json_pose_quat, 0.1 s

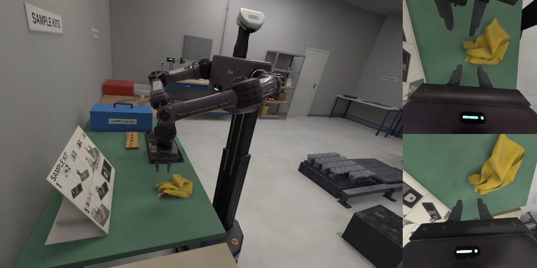R 485 -14 161, 22 26 -94, -76 65 0, 36. L 510 77 161, -12 -21 -97, -86 51 0, 36. Base. Camera 899 723 661, -62 -68 -38, -77 62 14
{"right": {"position": [0.485, -0.014, 0.161], "rotation": [0.158, -0.415, 0.893, 0.072], "gripper": 0.036}, "left": {"position": [0.510, 0.077, 0.161], "rotation": [0.107, 0.493, -0.861, 0.060], "gripper": 0.036}, "base": [0.000, 0.000, 0.000]}

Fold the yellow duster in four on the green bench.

{"right": {"position": [0.485, -0.013, 0.160]}, "left": {"position": [0.511, 0.079, 0.160], "rotation": [0.108, 0.494, -0.861, 0.061]}}
